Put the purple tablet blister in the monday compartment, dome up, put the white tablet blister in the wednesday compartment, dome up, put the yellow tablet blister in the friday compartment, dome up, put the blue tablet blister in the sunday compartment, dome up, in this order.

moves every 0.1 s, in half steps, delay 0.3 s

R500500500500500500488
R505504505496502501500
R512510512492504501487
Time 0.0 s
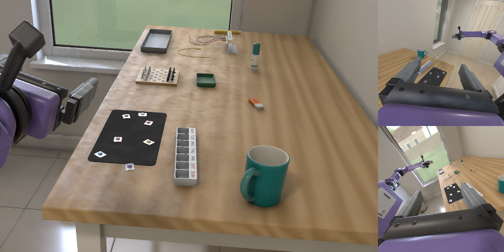C527 R459556387513507599596526486094e369537322 L447554538534507406406502466094e346537582

R525522528484508503500
R537536546478512502488
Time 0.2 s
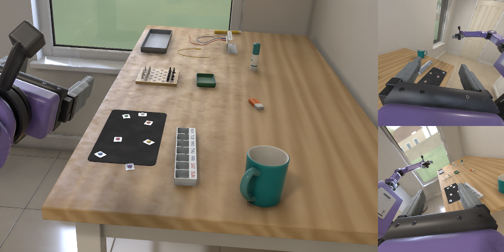C527 R459556387513507599596526486082e369537322 L447554538534507406406502466094e346537582

R547554567474514503500
R549566581472514503487
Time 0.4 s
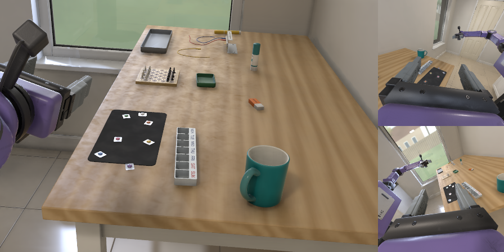C527 R460557389514510598595526484068e370536322 L447554538534507406406502466094e346537582

R547576591472514505500
R541580594472516505500
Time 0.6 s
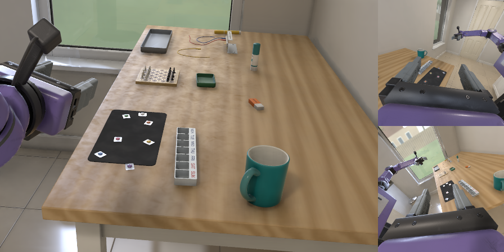C527 R462559391517515598595525480056e372533324 L447554538534507406406502466094e346537582

R533584596472516503500
R527586595472516503500
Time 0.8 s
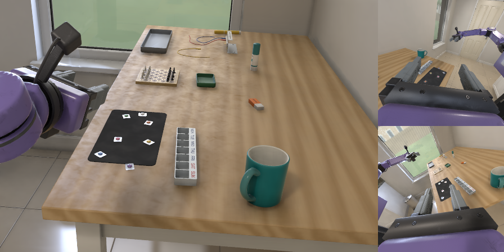C527 R467566400521525595593524473043e376530327 L447554538534507406406502466094e346537582

R521588594472516503500
R519590592472516503500
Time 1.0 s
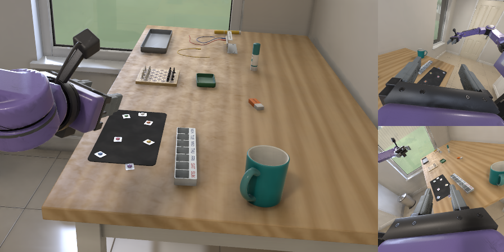C527 R471573409524532591592523467043e382526331 L447554538534507406406502466094e346537582

R514594591472516503500
R514596589472516503500
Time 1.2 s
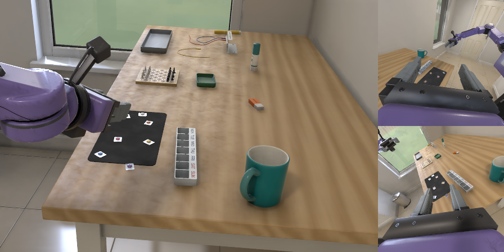C527 R472578415527538588591521463043e387524335 L447554538534507406406502466094e346537582

R511600585472516503500
R511602581472516503500
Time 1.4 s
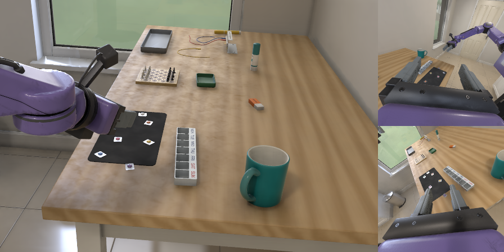C527 R474588425532547582588518456043e392522341 L447554538534507406406502466094e346537582

R508600570472516503500
R506596558472516503500
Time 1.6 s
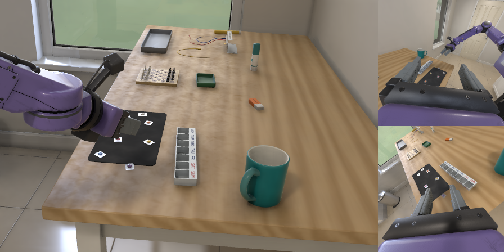C527 R475597432535554577586515451043e397522347 L447554538534507406406502466094e346537582

R505580540474514503500
R504558524478512502500
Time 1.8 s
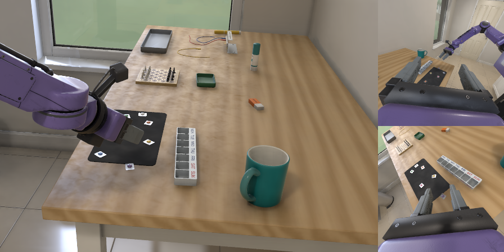C527 R476606439537560570583511446043e403523354 L447554538534507406406502466094e346537582

R504534509486508500500
hold
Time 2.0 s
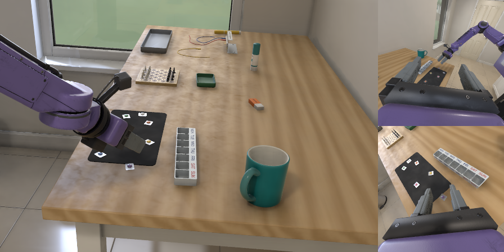C527 R477614444540566564581507442043e408524362 L447554538534507406406502466094e346537582

hold
hold
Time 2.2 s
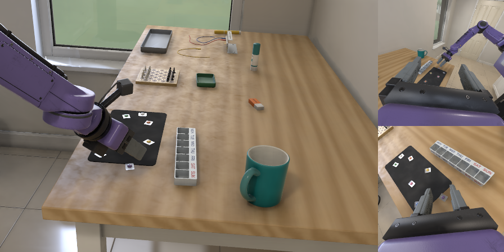C527 R477619446541570558579504439043e410524368 L447554538534507406406502466094e346537582

hold
R500502500500500500486
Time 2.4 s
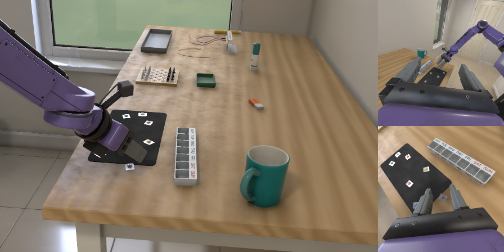C527 R477620447542571556578503438043e411524371 L447554538534507406406502466094e346537582

R500510502
R500520500500500500479
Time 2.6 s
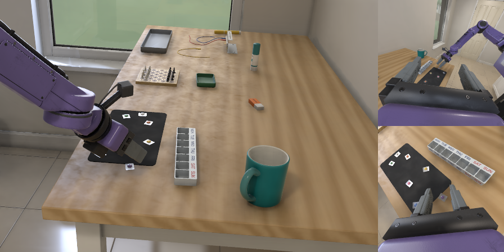C527 R477620446542571556578503438043e411524371 L447554538534507406406502466094e346537582

R498526500
R500526500500500500497
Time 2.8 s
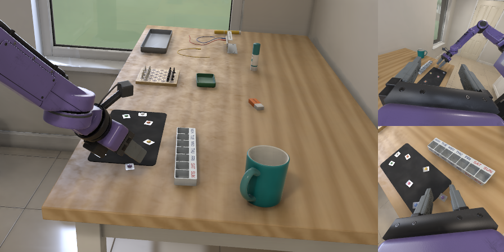C527 R477620447542571556578503438029e411524371 L447554538534507406406502466094e346537582

R500520500
R500514500
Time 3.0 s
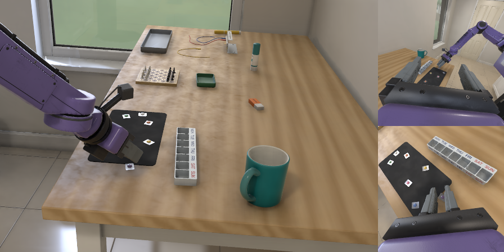C527 R477622447542571556578503438021e412525371 L447554538534507406406502466094e346537582

hold
hold
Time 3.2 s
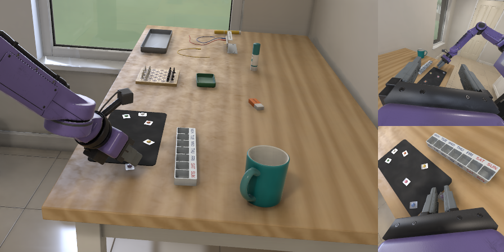C527 R477624447542571556578503438018e412527370 L447554538534507406406502466094e346537582

hold
R500500500500500500490
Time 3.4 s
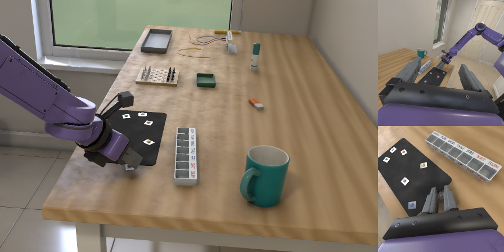C527 R477625447542571556578503438018e413529370 L447554538534507406406502466094e346537582

hold
hold
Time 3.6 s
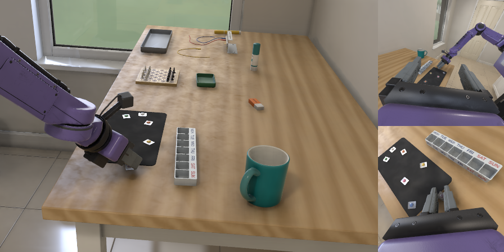C527 R477626447542571556578503438018e413529370 L447554538534507406406502466094e346537582

hold
hold
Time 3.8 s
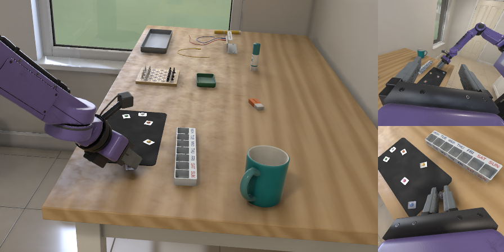C527 R477626447542571556578503438010e413529370 L447554538534507406406502466094e346537582

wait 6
Re499504494
Re500510490
Re499514484
Re497522472
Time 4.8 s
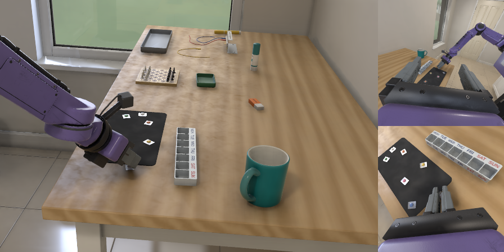C527 R477626447542571556578503438010e413529370 L447554538534507406406502466094e346537582

Re497540460
R500498500e495552452
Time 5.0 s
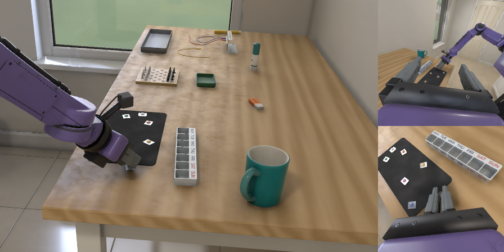C527 R477626447542571556578503438010e413530370 L447554538534507406406502466094e346537582

R500490502e496538464
R503480508500502500500e497516484
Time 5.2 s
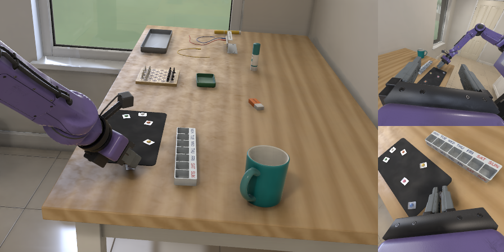C527 R477626447542571556578503438010e413531368 L447554538534507406406502466094e346537582

R514468530498504500500e506488521
R524462553498506500500e513476549
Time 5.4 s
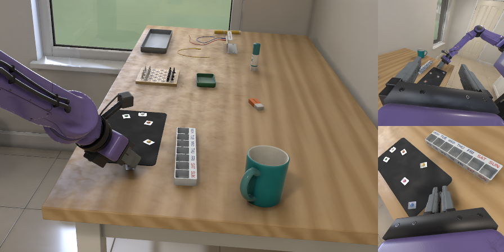C527 R477626447542571556578503438010e413535364 L447554538534507406406502466094e346537582

R538464578498508500500e523490571
R547472591498508500500e527506583
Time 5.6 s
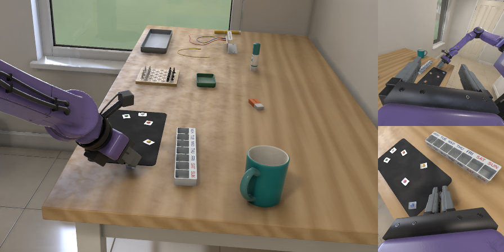C527 R477624447542571556578503438010e412537361 L447554537534507406406502466094e346537582

R556482600498510498500e529524594
R560490599498510498500e527532603
